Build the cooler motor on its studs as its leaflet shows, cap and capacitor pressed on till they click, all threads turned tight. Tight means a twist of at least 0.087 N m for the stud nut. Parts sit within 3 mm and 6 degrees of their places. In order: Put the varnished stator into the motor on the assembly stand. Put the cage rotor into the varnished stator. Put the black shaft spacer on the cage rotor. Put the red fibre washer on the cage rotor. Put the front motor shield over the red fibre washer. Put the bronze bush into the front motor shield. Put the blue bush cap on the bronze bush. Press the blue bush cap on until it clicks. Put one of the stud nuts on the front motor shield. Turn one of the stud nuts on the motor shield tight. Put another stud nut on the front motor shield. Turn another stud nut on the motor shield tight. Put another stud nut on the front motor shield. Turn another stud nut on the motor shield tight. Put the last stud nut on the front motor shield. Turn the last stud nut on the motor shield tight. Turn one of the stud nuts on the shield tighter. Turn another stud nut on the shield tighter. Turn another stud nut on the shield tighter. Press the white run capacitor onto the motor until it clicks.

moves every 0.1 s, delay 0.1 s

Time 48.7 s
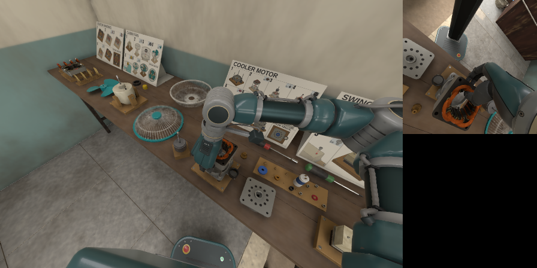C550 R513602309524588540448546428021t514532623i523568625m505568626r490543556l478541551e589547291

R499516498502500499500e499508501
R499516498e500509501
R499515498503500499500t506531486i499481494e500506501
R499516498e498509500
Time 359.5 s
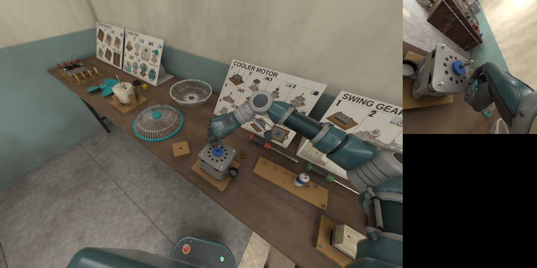C550 R514608333471594520411481458000t518536606i519555608m507545564r490543557l478541551e602570277

R498496501480544495500t502509497i500490494
R498496501483542494500
R498496502486539492500e502466502
R499497502487537491500e496465507
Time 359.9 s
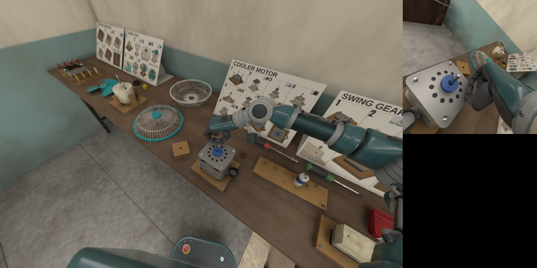C550 R515608333487599502406487533000t519537606i519553608m507545563r489543556l478541551e606559275

R500497502489537491500
R500497502491537490500t500510495i502489493e486469513
R500497501492537489500
R501497501494540490500
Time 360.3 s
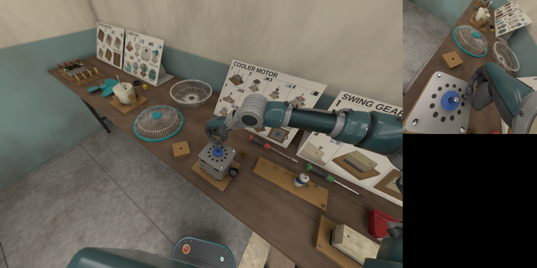C550 R515608333498600490436506577000t520537606i519553608m507545563r489543556l478541551e603546279

R501497501498543492500t500511494e478485517
R501497501500547492500i501489492
R501498501501551492500
R501498501501553491500e459491527
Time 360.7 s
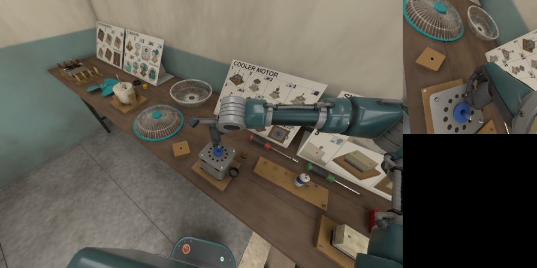C550 R515608333501599487496513599000t520542604i520551608m507545563r489543556l478541551e594539286

R502497500500554491500t499508496i502490493
R502495498500542493500t499509495i502490493
R502494497500522496500
R503493497t500509495i503489492
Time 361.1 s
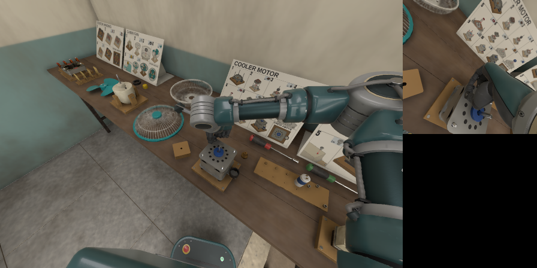C550 R515607333501599487558510581000t519542605i519550608m507545563r489543556l478541551e579537295

Rt500510494
hold
R503494497500500499500i503488491
Rt500511493i503488490
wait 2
R503497497500496500500t500509494i503490491m500500501
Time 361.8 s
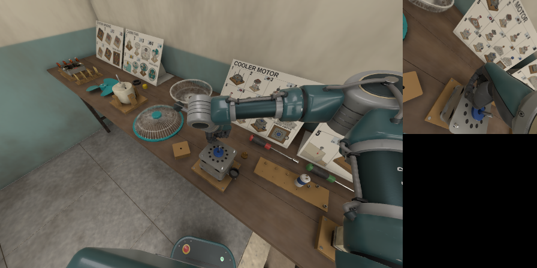C550 R515607333501599487560510579000t519542606i519550609m507545563r489543556l478541551e577537296

R503499498500489501500t499501497i501499495m500500502r500500502l500500502
R503499498499472503500t498492500i499509498m500499506r501498507l501497505e526499487
R504498499499455506500t498488502i499512500m500499506r501498508l501498504
R504498500499446507500t498487503i498513500l500499503e546505472
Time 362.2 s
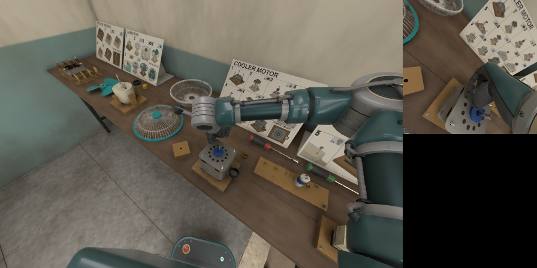C550 R515608333501599487543511590000t519542605i519552607m507545565r490542559l478541554e581537294

R503498500499445508500t499493502i498509500m500500502r500499503l500500502e542507471
R500500500500450507500t500499499i500502500m499500505e531504476
R499500500500455507500i500499500r500500501l500500502
R498499500500458506500
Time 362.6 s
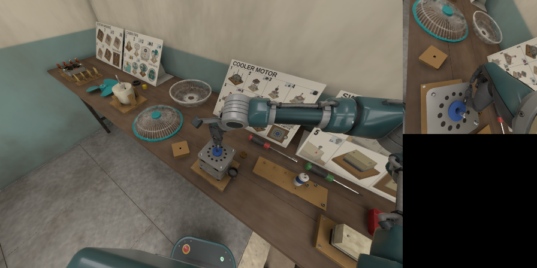C550 R515607334502599487469513594009t517530608i517565608m506544571r490540565l478539557e596538284

R499499500500460506500l500500502
R499499500500461506500i500499500
R499500500499460506500l501500501e501533502
R499500499499458506500
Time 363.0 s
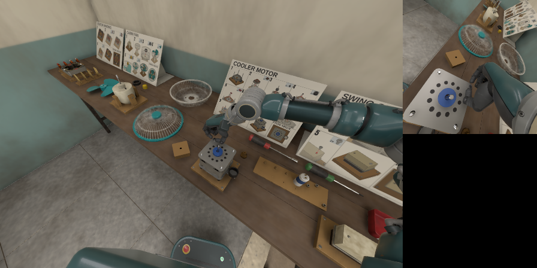C550 R515607334502599487420509560007t518531606i518564608m506544574r490540566l478539559e601544281

R499500499499455507500
R498499499500451507500
R498500499500447507500e468516524
R498500499500445507500
